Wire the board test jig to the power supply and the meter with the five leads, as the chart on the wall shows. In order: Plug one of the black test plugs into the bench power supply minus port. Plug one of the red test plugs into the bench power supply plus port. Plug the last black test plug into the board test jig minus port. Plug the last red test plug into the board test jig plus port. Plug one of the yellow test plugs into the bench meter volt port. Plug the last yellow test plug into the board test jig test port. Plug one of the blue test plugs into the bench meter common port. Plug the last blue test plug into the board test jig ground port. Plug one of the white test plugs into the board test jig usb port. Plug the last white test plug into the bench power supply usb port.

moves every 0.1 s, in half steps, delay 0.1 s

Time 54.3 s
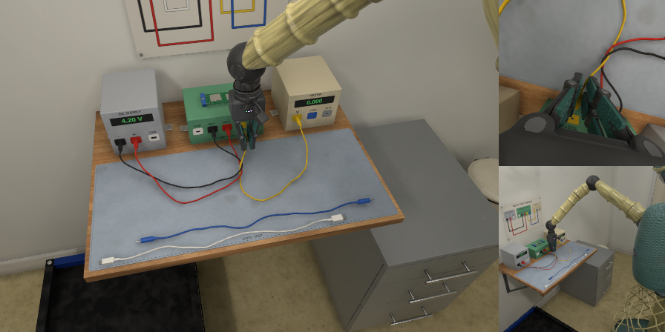C549 R501676428500600500403500477010e575536380

hold
hold
hold
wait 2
R496500505
R495500509
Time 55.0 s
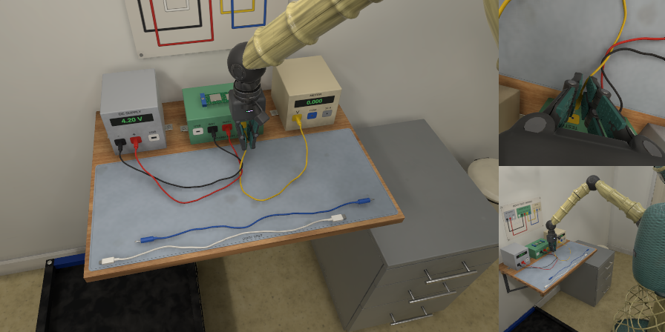C549 R501676428500600501403500477010e575536380

R495500512
R497500513
R498498511
R496498510
R495498512
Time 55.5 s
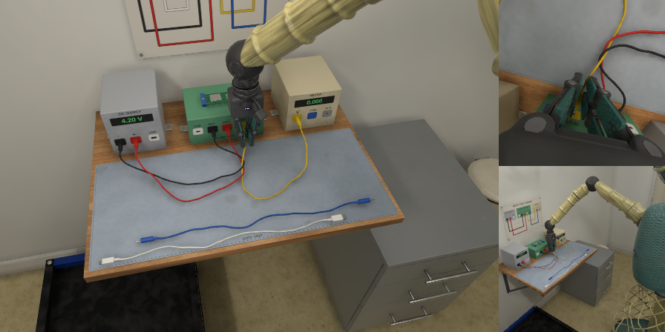C549 R500676431500600500403500477010e574538380

R494500516
R494500522
R494500522
R494500522
hold
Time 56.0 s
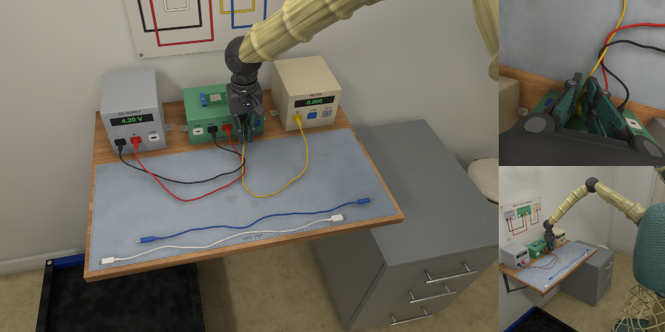C549 R499676434501600500403500477010e573541381

R496500510
R498500506
hold
hold
R498498506502500501524
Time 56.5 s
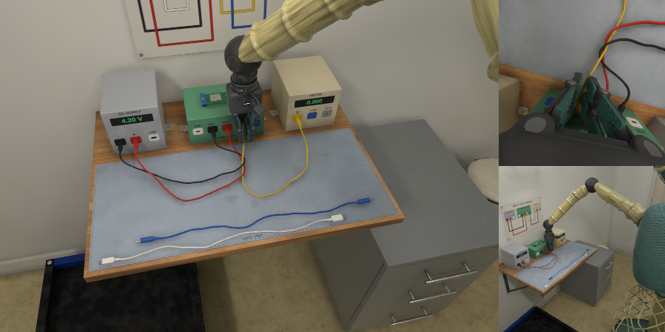C549 R499676434501600500403500477010e573540381

hold
hold
R498500499
hold
R500498497
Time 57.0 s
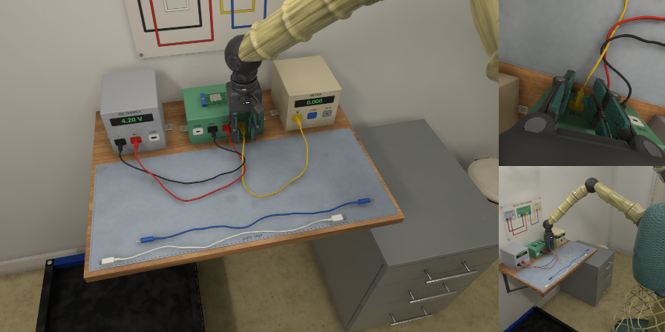C549 R499676435500600500403500477034e573541381

R501490496
R502474494
R513456482500508500500e523464488
R530444465500520500500e537444479
R556448451500534500500e545430470
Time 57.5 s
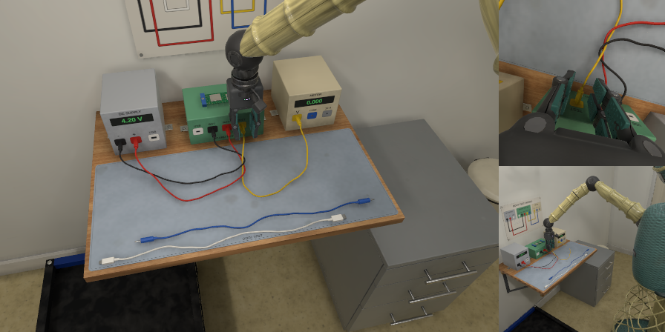C549 R500672434500600500402500480034e575536380

R579466439500550500500e545424463
R594482434498562499500e540426460
R599490432498566499500e531430458
R597496431498566499500e522434456
R597502431498564499500e512440455
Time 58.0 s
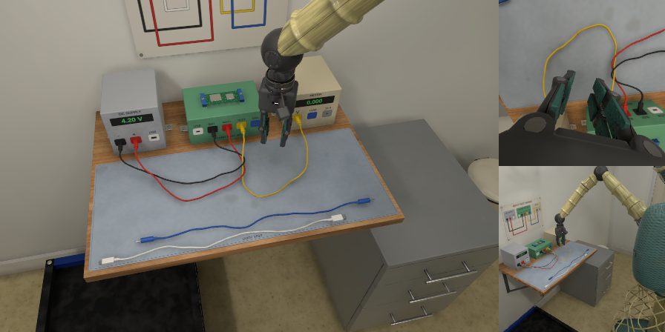C549 R521663418499600501403499526034e587516370

R597506431498564499500e503446457
R597510431498564499500e496452459
R596514432498564499500e490458462
R596518432497564497500e488468468
R592520437497562497500e487476475
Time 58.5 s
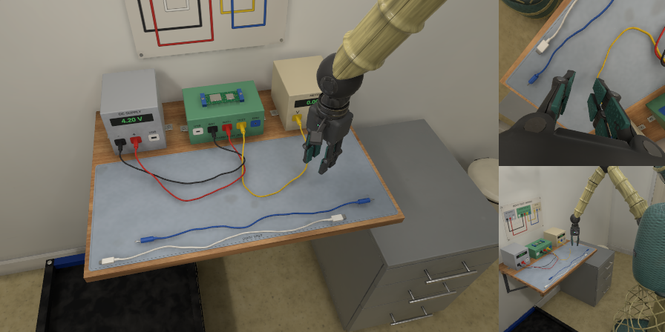C549 R547666399499600501435499576034e588502358

R584520443500556497500e489482482
R567516453500544497500e491488489
R547510464498532499500
R527506478500518500500
hold
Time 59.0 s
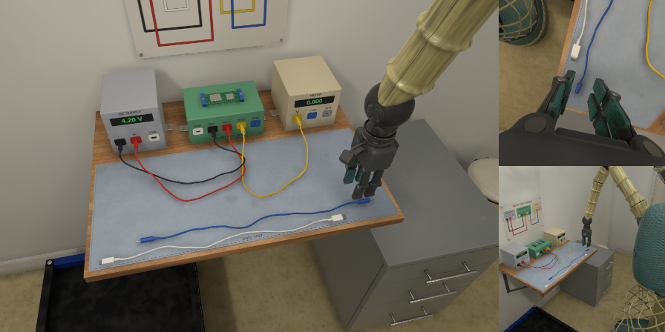C549 R567670385499600500476500597034e586498354

hold
R500500500498500499500
R500500500
hold
hold
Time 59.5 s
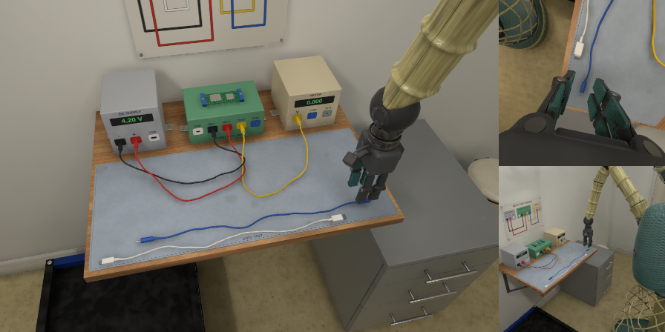C549 R568671384500600500479500598034e586498354

R497518503
R496538507501498498500
R495558512
R494566510
R496554505
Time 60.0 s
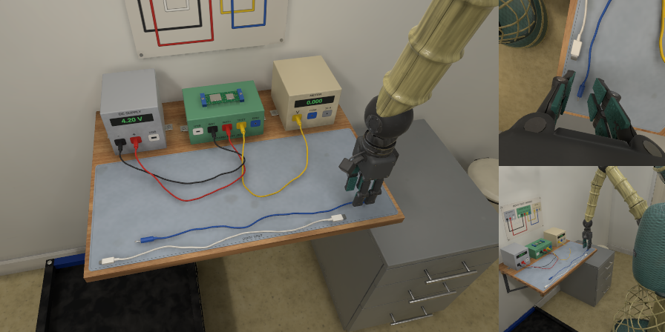C549 R567678386500600500478500598034e581504359

R499534502
R500514500
hold
hold
R500504497500500500490
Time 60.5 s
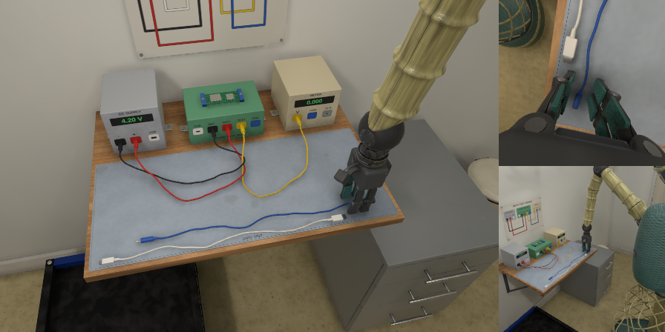C549 R567686387500600500478500598034e578511365

R500504497500500500490
R500504497500500500490
R500504500500500500474
hold
hold
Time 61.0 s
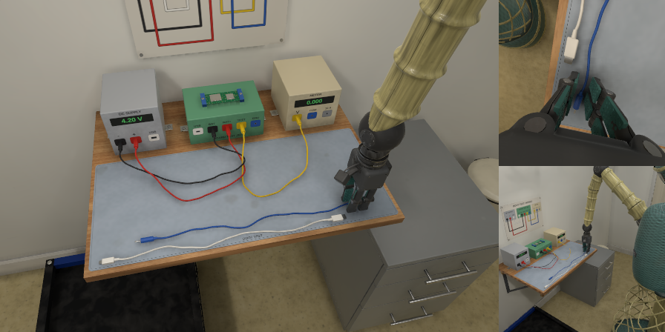C549 R567687386500600500478500598013e578511365

R500498500
R500484500500496500500
R499466502500490500500
R494446513500476500500e536462473
R489438528501460498500e556464475
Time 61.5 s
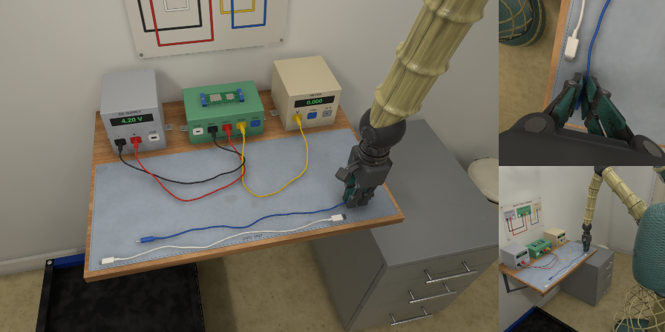C549 R567683387500600500475500597010e580508363

R485450542498446499500e566480488
R482470551498438499500e565502504
R481480555500434500500
R480480557500434500500
R479482558500434500500
